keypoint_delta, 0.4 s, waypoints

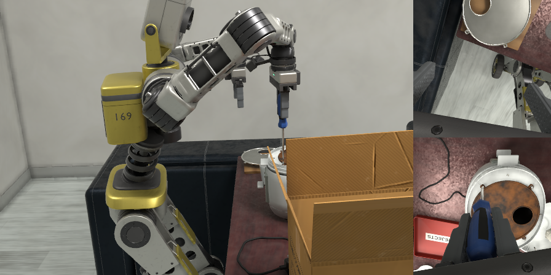R 176 490 1564, -3 100 -1, -14 1 99, 24. L 74 576 2020, 0 100 0, 6 0 -100, 110. Base. Camera 817, -2 33 94, 100 7 0

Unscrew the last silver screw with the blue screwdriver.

R501500503480500528521501469 L500500500
